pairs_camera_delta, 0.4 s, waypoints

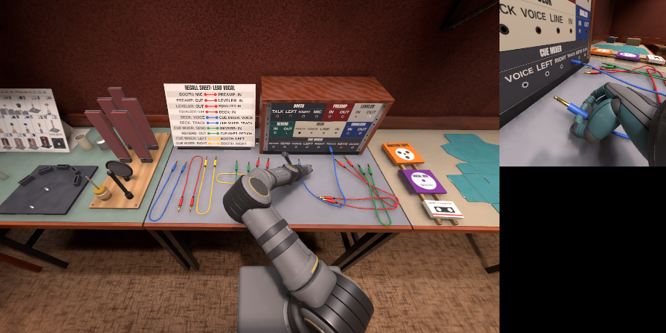R 233 9 908, -5 -1 100, 100 -6 5, 3, tips 16 27 90, 16 47 91, 5 37 53. Base. Head 0 49. Camera 710, 0 -66 -75

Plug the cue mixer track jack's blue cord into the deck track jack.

position x=-4 y=-64 z=-57 rotation rx=-13.4 ry=+4.8 rz=+5.2 grip=-3 thumb thumb_x=+1 thumb_y=+5 thumb_z=-2 index index_x=+0 index_y=-4 index_z=-2 middle middle_x=+0 middle_y=+0 middle_z=+0 | base forward=+0 left=+0 turn_left=+0.0
